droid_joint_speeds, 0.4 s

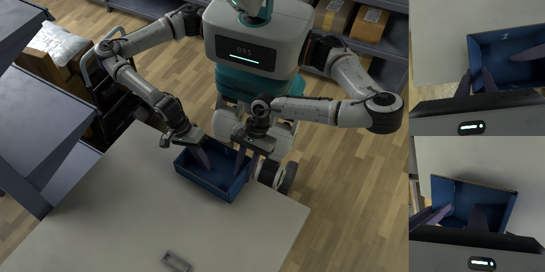R joints 91 36 -95 109 -85 58 -102, 437 -8 857, 6 47 -88, -10 -87 -47, 0. L joints 109 39 -109 130 71 -73 88, 427 117 871, 41 -5 -91, -13 -99 0, 29. Torso joints 281. Base. Camera 947 321 1879, -49 -31 -81, -44 89 -8

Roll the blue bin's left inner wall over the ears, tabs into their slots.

[0.00, 0.00, 0.00, -0.01, 0.01, 0.01, 0.00, 1.00, -0.01, 0.10, -0.03, 0.02, -0.03, 0.02, -0.06, 0.87, 0.000, 0.000, 0.000, 0.000]
